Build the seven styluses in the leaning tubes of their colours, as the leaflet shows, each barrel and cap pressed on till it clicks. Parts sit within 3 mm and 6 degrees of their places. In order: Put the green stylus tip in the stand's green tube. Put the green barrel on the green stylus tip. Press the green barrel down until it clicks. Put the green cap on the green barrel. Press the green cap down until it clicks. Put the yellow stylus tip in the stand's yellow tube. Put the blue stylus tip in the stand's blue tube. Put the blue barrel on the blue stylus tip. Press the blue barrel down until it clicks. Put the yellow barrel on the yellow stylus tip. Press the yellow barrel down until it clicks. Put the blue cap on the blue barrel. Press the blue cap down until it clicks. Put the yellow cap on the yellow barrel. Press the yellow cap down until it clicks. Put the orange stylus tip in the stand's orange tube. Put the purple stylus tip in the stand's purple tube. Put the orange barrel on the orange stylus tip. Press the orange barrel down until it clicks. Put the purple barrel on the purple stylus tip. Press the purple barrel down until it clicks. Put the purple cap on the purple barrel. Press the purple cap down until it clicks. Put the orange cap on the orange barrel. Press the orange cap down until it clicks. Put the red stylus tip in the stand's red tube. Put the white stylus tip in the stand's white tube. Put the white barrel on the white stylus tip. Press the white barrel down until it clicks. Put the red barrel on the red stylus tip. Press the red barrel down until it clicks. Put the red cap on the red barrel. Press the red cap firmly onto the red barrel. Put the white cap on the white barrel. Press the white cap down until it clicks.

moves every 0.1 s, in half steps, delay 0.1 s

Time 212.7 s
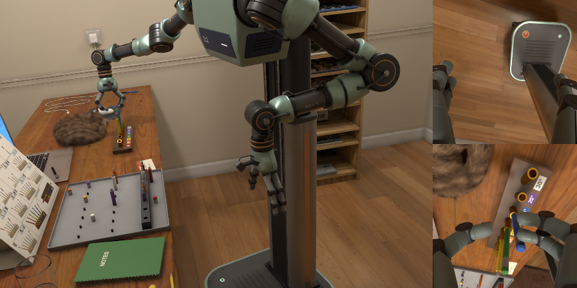C523 R368636684503598483586506551028t500477629i512522631m488522631e438559666 L518646490500600500460500592126t500575645i512426647m488426647e594570508

R503498497
R499500504
R498500509
R500498508
R501498506
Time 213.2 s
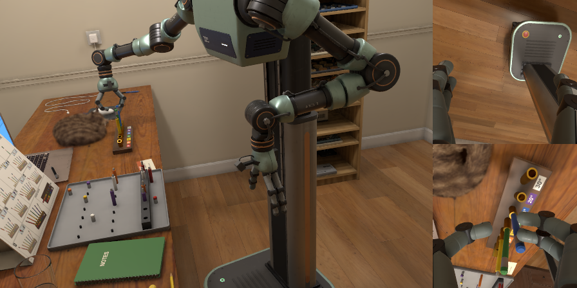C523 R368637684503598483586506551028t500477629i512522631m488522631e438560666 L518646491500600500460500592126t500575645i512426647m488426647e594570508

hold
hold
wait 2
R500490502
R499480506
R499470506
